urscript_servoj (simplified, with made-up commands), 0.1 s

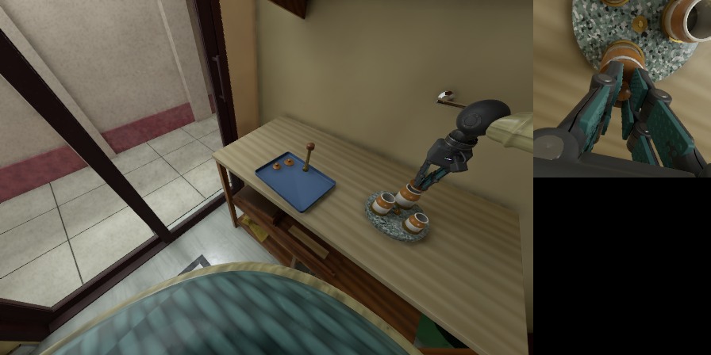R joints 110 39 72 99 104 83 -124, 767 -147 152, 0 0 -100, 0 100 0, 12. Torso joints 553. Camera 116 46 602, 56 41 -72, 59 -81 0
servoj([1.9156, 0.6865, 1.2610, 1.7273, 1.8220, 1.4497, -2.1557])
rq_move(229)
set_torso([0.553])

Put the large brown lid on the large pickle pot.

servoj([1.9160, 0.6839, 1.2616, 1.7266, 1.8232, 1.4500, -2.1539])
rq_move(255)
